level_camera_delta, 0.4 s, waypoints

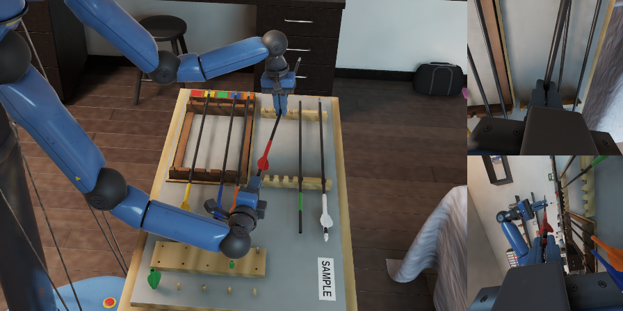R 72 1049 1251, 24 1 97, 0 100 -1, 9. L 159 1054 1601, 14 99 -4, 96 -15 -24, 8. Base. Camera 1229, 1 61 79, 100 -1 0

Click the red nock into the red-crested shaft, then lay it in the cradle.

R501500507500500500491 L500500500500500500492 B500500500
